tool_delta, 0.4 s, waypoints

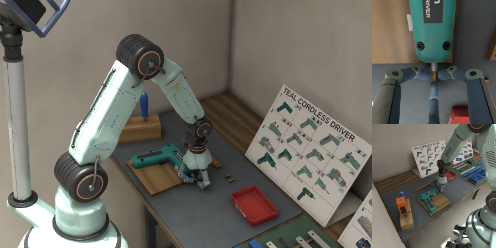R 37 1247 1349, 0 100 1, 100 0 1, 19, tips 0 -17 133, 15 9 132, -16 9 133. Base. Camera 1263, 0 59 80, 100 0 0

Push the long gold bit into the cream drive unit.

R501500500500500500497t500500500i500500500m504498498 B500500500
